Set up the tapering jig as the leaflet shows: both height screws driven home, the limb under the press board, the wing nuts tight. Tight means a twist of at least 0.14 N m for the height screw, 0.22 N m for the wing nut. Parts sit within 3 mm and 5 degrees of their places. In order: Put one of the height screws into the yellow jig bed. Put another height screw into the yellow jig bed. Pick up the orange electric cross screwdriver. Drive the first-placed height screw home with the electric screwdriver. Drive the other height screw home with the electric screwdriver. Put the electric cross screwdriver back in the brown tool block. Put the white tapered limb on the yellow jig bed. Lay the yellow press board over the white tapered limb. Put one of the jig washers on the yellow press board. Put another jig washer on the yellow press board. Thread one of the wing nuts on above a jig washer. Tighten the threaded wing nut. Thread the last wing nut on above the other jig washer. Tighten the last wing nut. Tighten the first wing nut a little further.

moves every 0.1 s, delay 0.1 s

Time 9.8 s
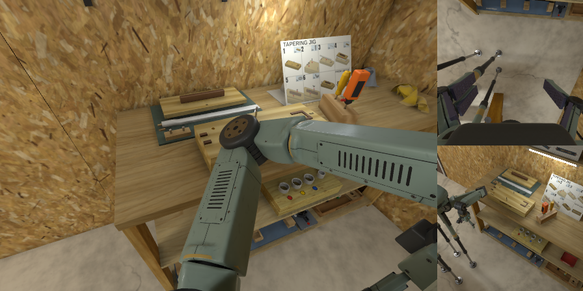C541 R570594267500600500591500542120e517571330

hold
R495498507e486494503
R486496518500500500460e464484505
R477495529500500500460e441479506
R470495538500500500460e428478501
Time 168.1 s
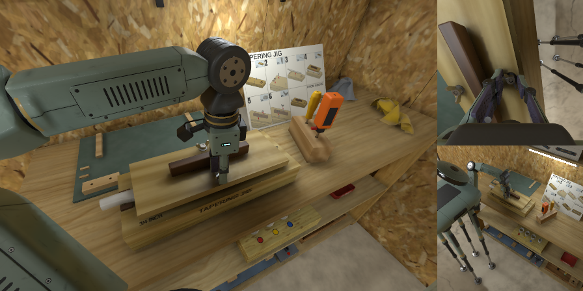C541 R503588324501600500518500402024e425536278

hold
hold
R499500500500525500500e496518513
R499500500500550500495
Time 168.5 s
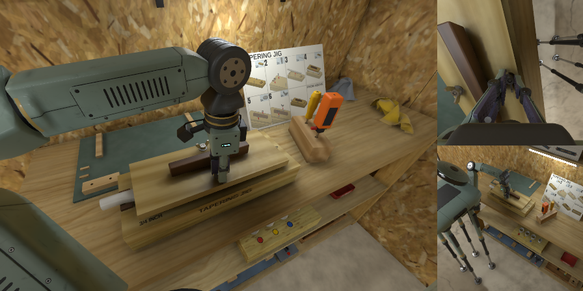C541 R503588323501600500518500402015e425536278

R499500500500560500500e495537526
R499500500500561500500
R499500500500560500500e499521515
R499500501500561500500e500509507
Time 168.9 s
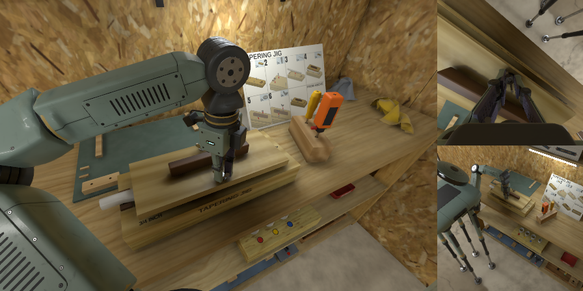C541 R503588323500600500443500418015e423550288

R499500501501561500500e500502501
R499500501501561500500e500499499
R500500501500560500500e500500500
R500500501500561500500e500500500
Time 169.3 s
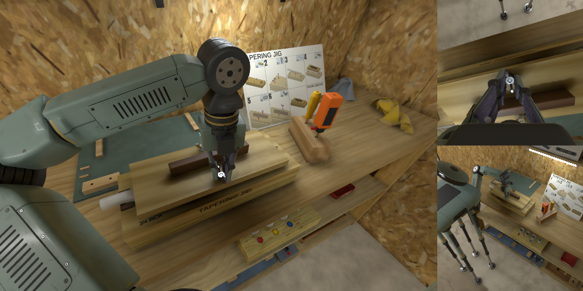C541 R503589323500600500400500493015e423552290

R500500501500561500500e500498499
R500500501500561500500e500496498
R500500501500560500500e499502501
R500500501500562499500e500502501
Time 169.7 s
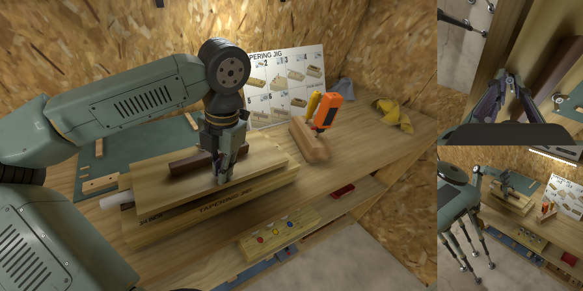C541 R503588324500600500431500573015e423552290

R501500500500562499500e500499499
R501500500500560500500e500496498
R501500500500561500500e500499500
R501500500500560500500e500501501
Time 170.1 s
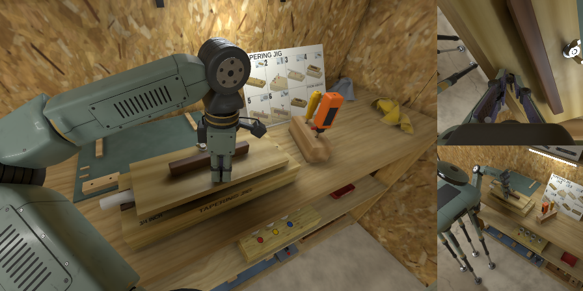C541 R503589324500600500525500597015e423552290

R500500500500561500500e500503502
R500500500500562500500e500502501
R500500499500561500500e500498498
R500500499500560500500e500496497
